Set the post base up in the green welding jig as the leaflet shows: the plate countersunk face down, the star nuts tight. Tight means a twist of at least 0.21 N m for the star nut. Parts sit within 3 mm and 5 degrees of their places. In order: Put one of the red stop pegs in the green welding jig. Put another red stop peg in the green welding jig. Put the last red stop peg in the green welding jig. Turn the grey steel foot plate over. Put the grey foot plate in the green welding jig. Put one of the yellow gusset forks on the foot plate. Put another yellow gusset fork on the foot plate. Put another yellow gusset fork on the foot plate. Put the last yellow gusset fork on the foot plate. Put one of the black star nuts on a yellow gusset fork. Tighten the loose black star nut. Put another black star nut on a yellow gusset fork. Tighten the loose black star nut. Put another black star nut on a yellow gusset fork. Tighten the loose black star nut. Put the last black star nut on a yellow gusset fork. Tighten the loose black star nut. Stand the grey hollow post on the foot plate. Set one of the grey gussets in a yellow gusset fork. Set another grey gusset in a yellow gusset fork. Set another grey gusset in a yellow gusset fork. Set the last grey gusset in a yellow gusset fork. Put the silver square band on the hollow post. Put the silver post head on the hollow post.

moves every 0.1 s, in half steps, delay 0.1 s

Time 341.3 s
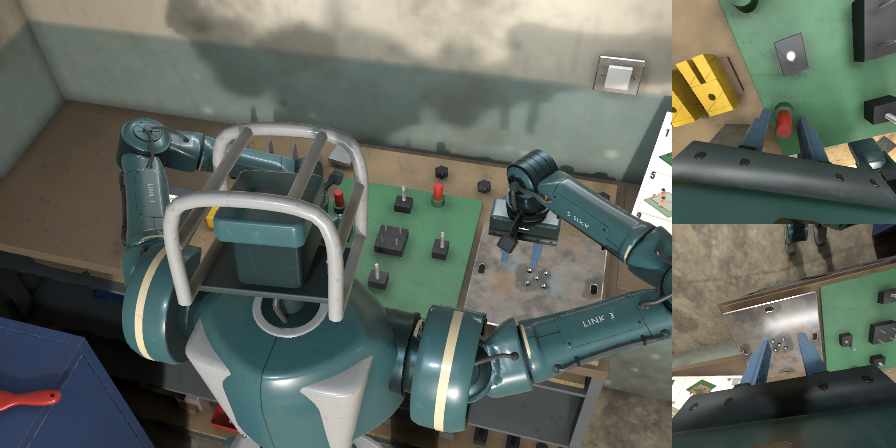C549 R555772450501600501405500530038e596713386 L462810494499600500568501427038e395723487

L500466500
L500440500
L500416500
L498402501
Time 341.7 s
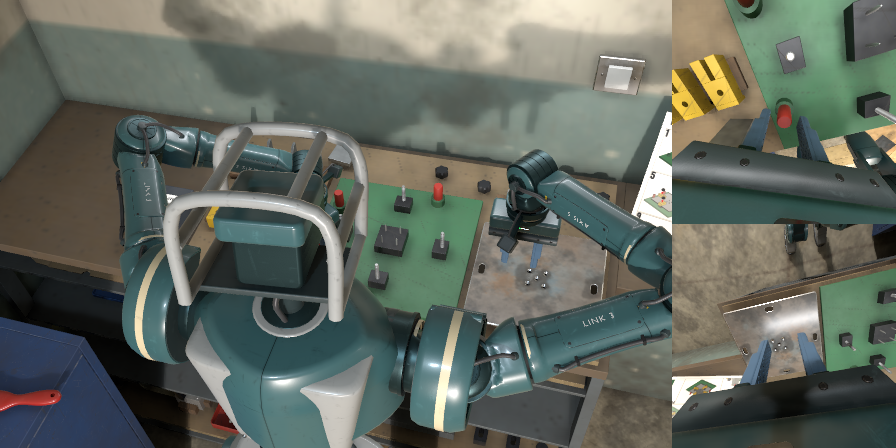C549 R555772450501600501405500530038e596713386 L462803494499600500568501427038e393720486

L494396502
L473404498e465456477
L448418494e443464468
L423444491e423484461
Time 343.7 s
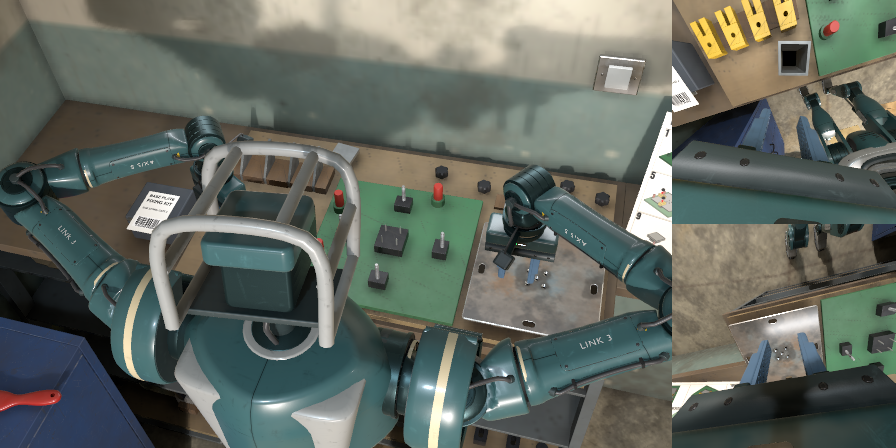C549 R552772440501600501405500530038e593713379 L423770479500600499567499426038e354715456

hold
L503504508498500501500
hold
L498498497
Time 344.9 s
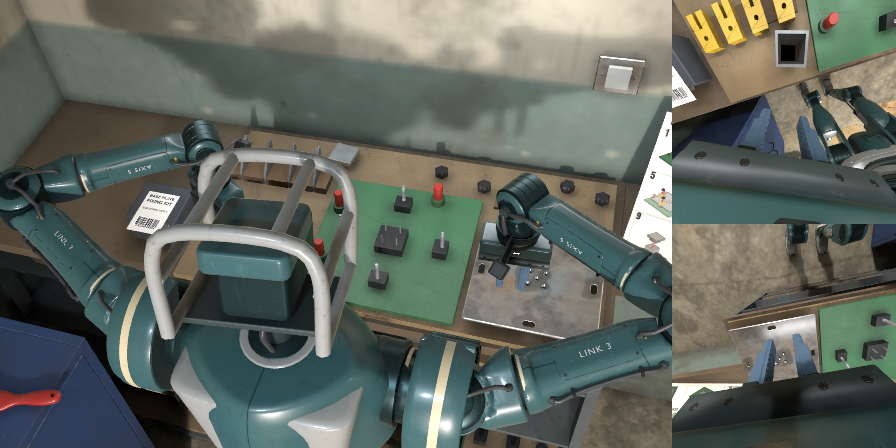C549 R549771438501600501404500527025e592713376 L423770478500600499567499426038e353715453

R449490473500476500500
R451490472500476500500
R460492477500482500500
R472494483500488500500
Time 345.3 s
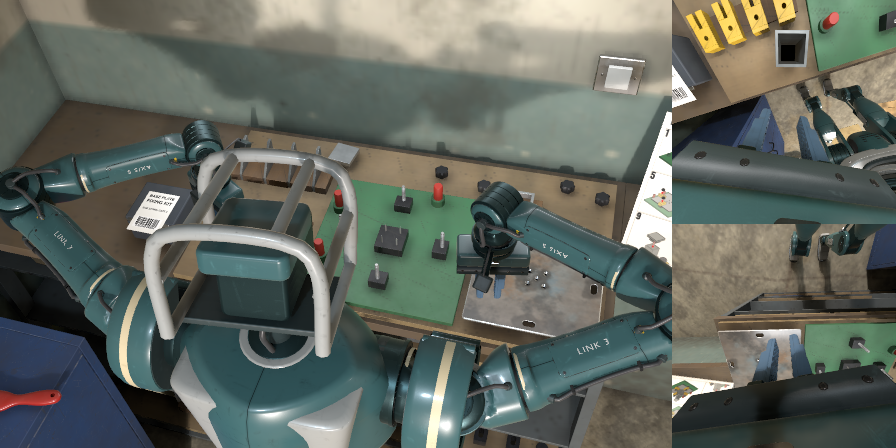C549 R539769432501600501401501510017e591710377 L423770478500600499567499426038e353715453

R486498491498494501500
hold
hold
R500500500500500500500
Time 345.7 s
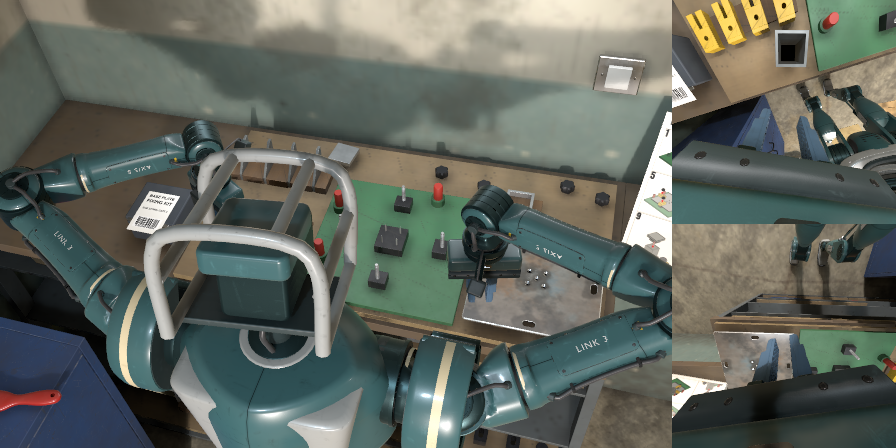C549 R535768430500600500400500504017e591709379 L423770478500600499567499426038e353715453

hold
R498500501
R497502502501500502500
R492504503501498504500
R490508503499498506500
R485510504500498507500
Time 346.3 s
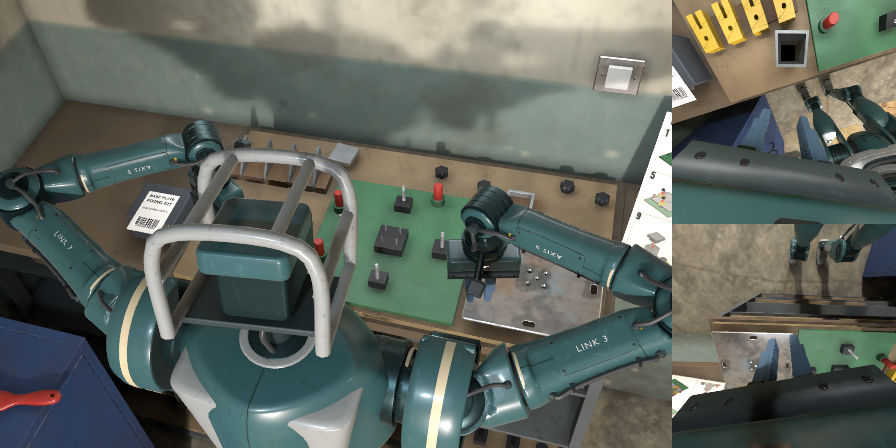C549 R535769430500600501400500504017e591710379 L423770478500600499567499426038e353715453

R479510506502496509500
R475512507501496512500
R472514506502496513500e504520509
R469516509502496516500e508524507
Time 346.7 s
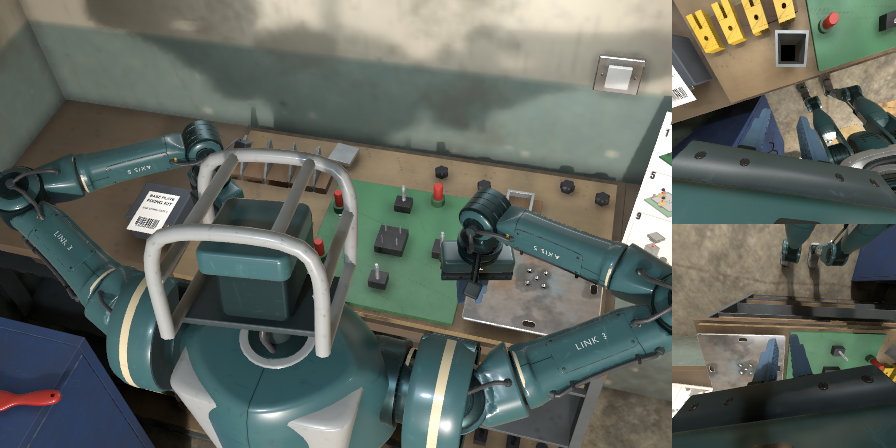C549 R530771431492600501400492501017e591711381 L423770478500600499567499426038e353715453

R464516509503496518500e506524508
R460516507503496520500e504528509
R456516508504496522500e504530509
R453516508504496525500e501532512
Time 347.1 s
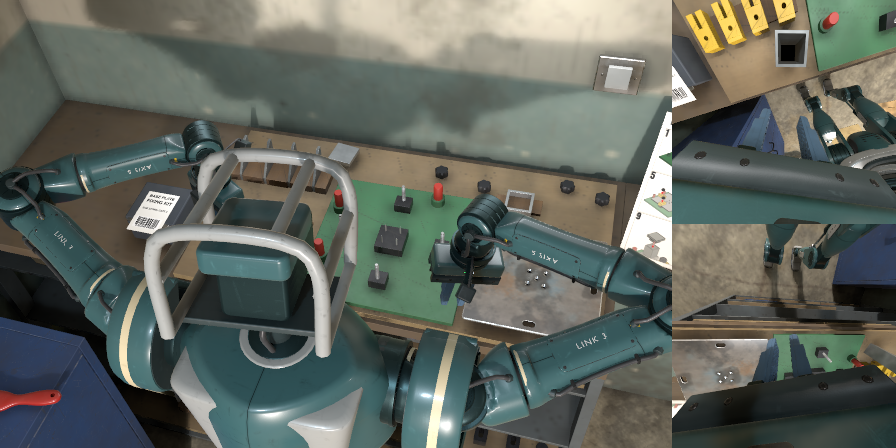C549 R523775433480598503402480498017e592716383 L423770478500600499567499426038e353715453

R452514509504496525500e504534509
R449512509503498528500e505536506
R447512510505500529500e504540505
R446508508506500531500e504542502
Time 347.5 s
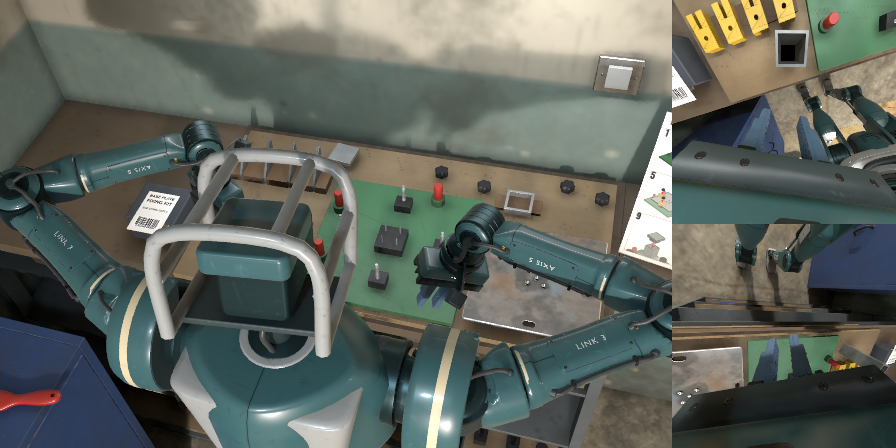C549 R513777434464593504407464495017e592723386 L423770478500600499567499426038e353715453

R446504508506500531500e504546502
R447502510505504534500e500548500 Le501500502
R447500510505506536500e498552497
R451496512507506535500e498548494
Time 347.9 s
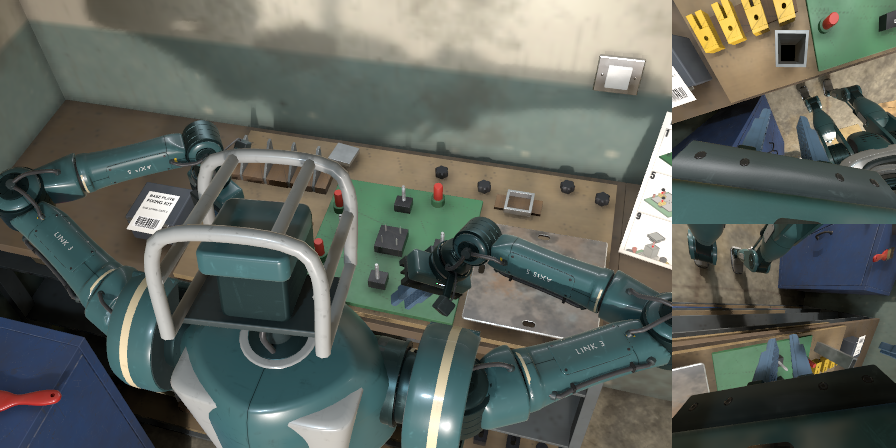C549 R502779436444582508417444494017e593733387 L423770478500600499567499426038e353715453

R454494512507508535500e497554490
R456490515505512536500e498554487
R462488516505514536500e495552484
R469486519508516537500e494548479
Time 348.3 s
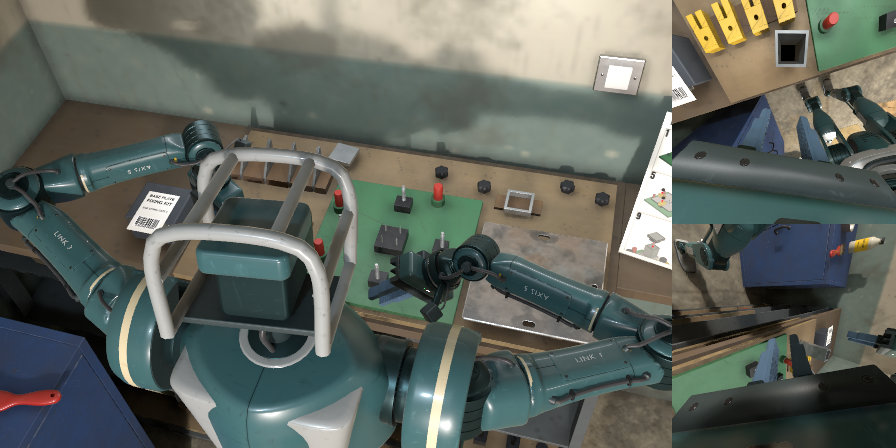C549 R490778439423562516437422496017e592744385 L423770478500600499567499426038e353715453

R476484521508518537500e493550475
R484484522507520535500e493550470
R493484523505522534500e490548467
R501486524505524534500e489546463
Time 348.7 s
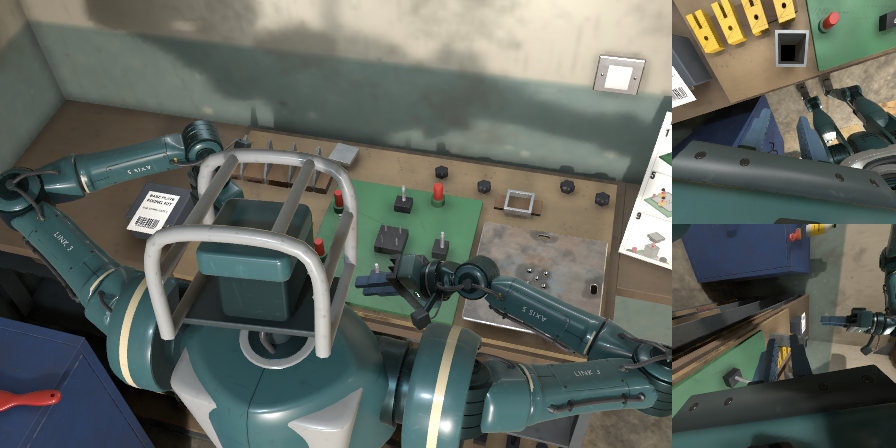C549 R484774444412538529460408498017e591755380 L423770478500600499567499426038e353715453

R509488526504528532500e489544458
R518492527505530529500e487540457
R525494526503532528500e486534455
R534498525502534526500e485532451
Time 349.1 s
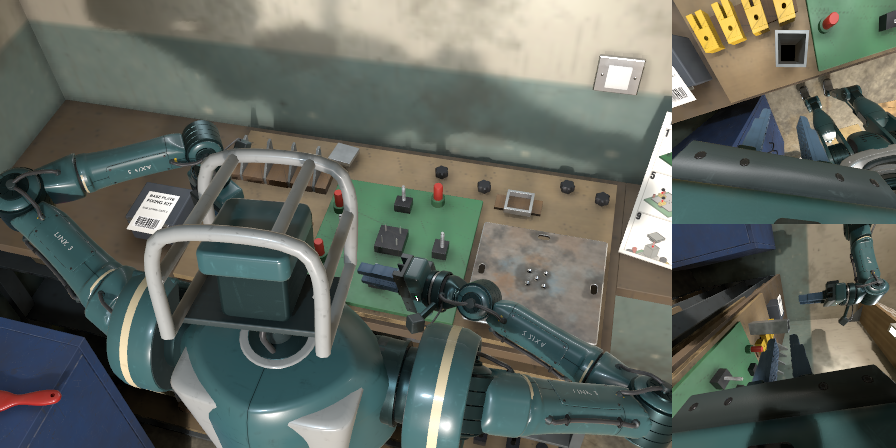C549 R486772449413516548482402501017e588764371 L423770478500600499567499426038e353715453

R541502521503534523500
R547508519503534520500e484524449
R552512516502536519500e483522448
R558516511500538517500e483516445
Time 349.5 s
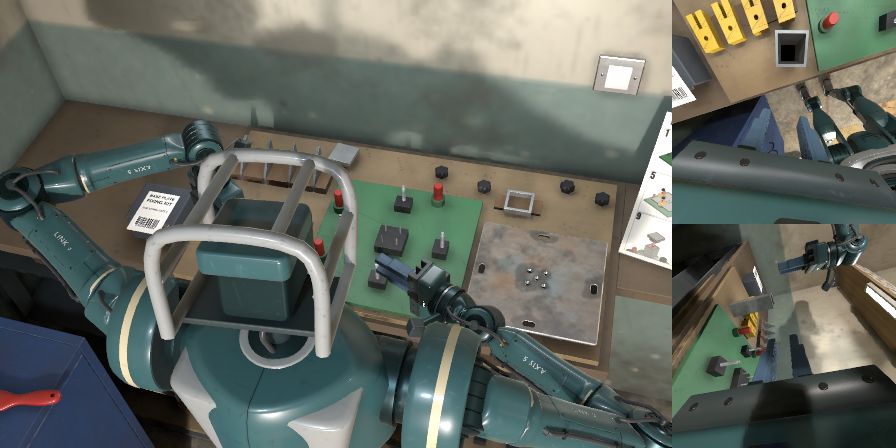C549 R493771454425502566498400501017e585770361 L423770478500600499567499426038e353715453

R562520506501538514500
R566522500501536512500e486504448
R568524496499536508500e487500450
R570526492498536507500e485498451
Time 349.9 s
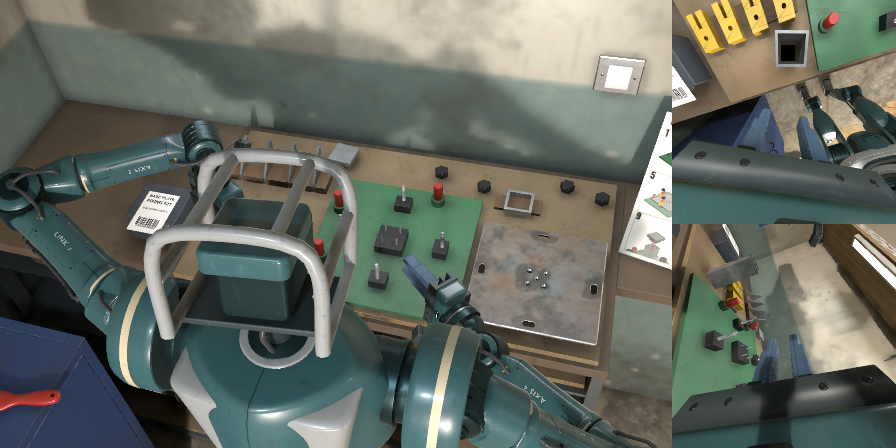C549 R508776456448493585512401499017e582773349 L423770478500600499567499426038e353715453

R568526486498536504500e485496451
R567526482497534502500e485492454
R566526478497534502500e486490455
R563526474497532500500e486488458
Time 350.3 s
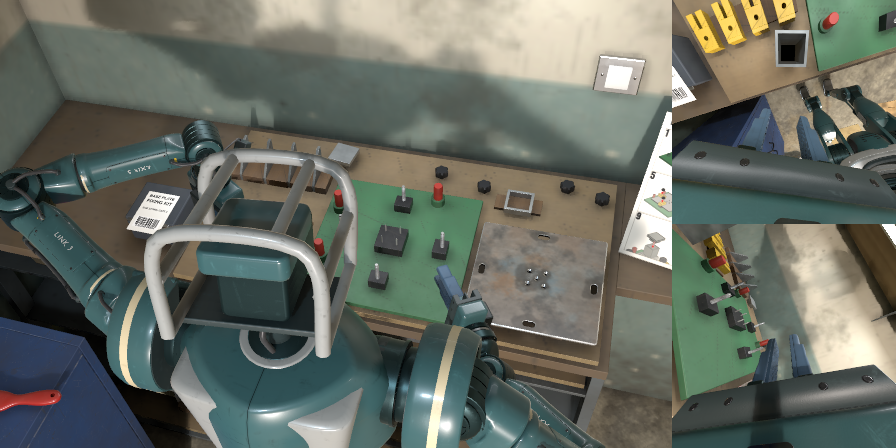C549 R521780453470493595514401497017e579771339 L423770478500600499567499426038e353715453

R561524471498530497500e487486460
R557522469498528497500e488484464
R554520469498526497500e489484466
R550518467496526495500e490484470
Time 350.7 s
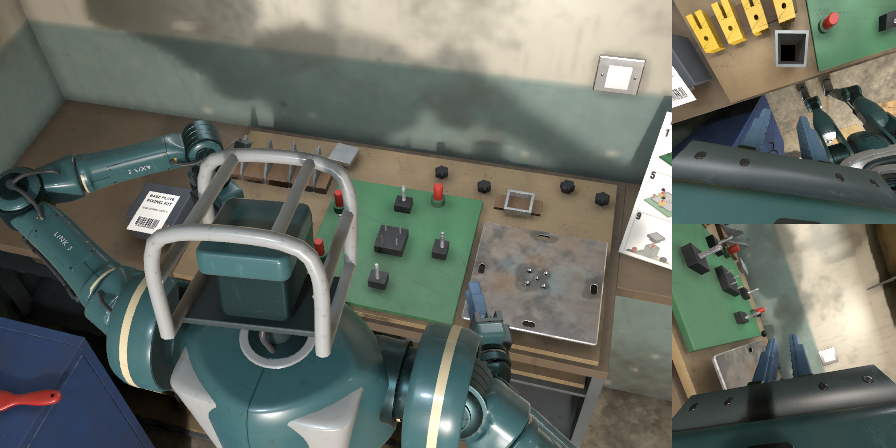C549 R536786447495496600512401496017e576768330 L423770478500600499567499426038e353715453

R547518467496524495500e491484472
R543514467496522495500e492484476
R541512469496520495500e492484476
R537508469496518495500
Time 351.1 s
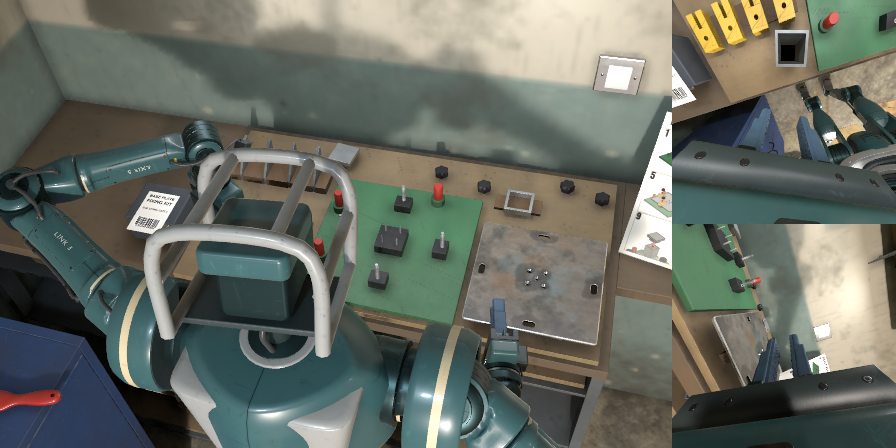C549 R546790439512498599508400497017e575764324 L423770478500600499567499426038e353715453

R531508471496516495500
R526506475498514494500
R523504477499512496500
R520504480498510497500
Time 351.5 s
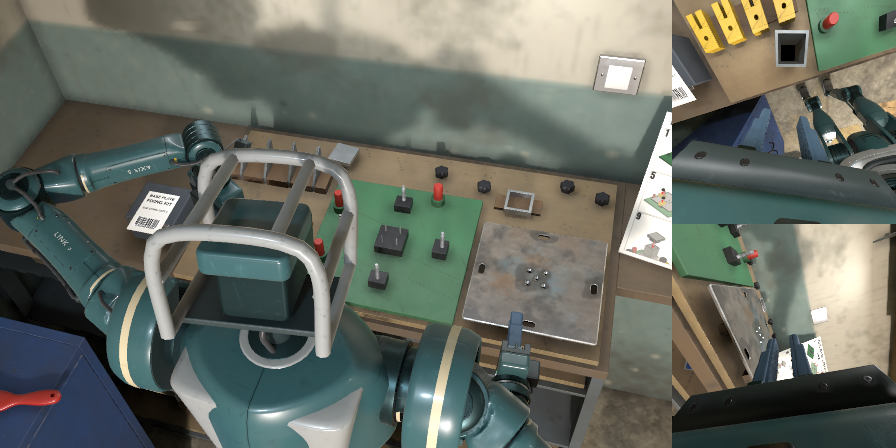C549 R553791434522500597505400499017e574760320 L423770478500600499567499426038e353715453

R516504485498508497500
R513502488500506497500
R510502490500504497500
R505500494
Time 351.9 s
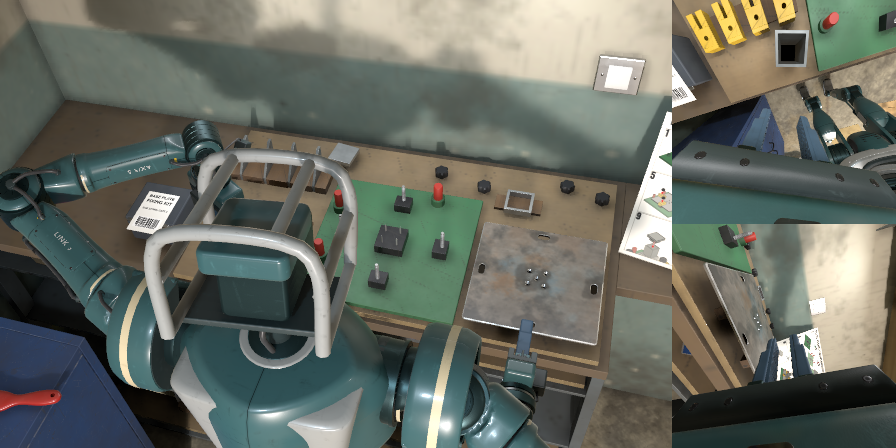C549 R557792430529500596502400500017e573758318 L423770478500600499567499426038e353715453

hold
hold
R501518502
R501540504
